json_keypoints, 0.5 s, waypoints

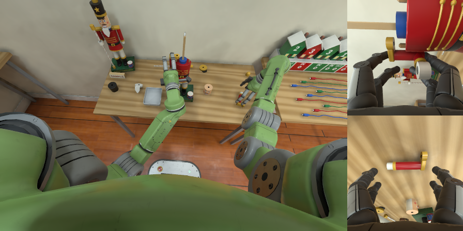R 599 -389 60, 7 16 -98, -94 33 -1, 118, tips 18 -67 147, 18 66 146, -18 67 146, -18 -67 146. L 600 71 276, 98 21 0, 0 0 -100, 67, tips 18 43 147, 18 -40 146, -18 -19 144, -18 18 144. Base. Camera 94 3 739, 43 4 -90, 8 -100 0
{"right": {"points": [590.7, -409.0, 177.8, 664.4, -411.8, 60.8, 534.3, -366.8, 58.8], "thumb": [18.1, -67.3, 146.8], "index": [18.4, 66.3, 146.4], "middle": [-18.4, 67.0, 146.5], "ring": [-18.4, -67.0, 146.4]}, "left": {"points": [482.6, 45.4, 275.8, 599.8, 71.0, 232.1, 599.9, 71.1, 318.9], "thumb": [18.3, 43.3, 146.5], "index": [18.4, -39.5, 146.5], "middle": [-18.4, -18.9, 144.1], "ring": [-18.4, 18.2, 144.1]}, "base": [0.0, 0.0, 0.000]}

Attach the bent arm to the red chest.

{"right": {"points": [590.3, -407.2, 177.8, 664.1, -409.9, 60.9, 534.3, -364.8, 58.7], "thumb": [18.2, -67.5, 146.1], "index": [18.4, 66.7, 146.3], "ring": [-18.4, -66.9, 146.4]}, "left": {"points": [482.5, 47.4, 275.9, 599.6, 73.0, 239.2, 599.8, 73.1, 311.8], "thumb": [18.3, 29.1, 144.7], "index": [18.4, -19.5, 142.5], "middle": [-18.4, -15.8, 142.8], "ring": [-18.4, 15.0, 142.7]}, "base": [-0.5, 0.2, 0.000]}
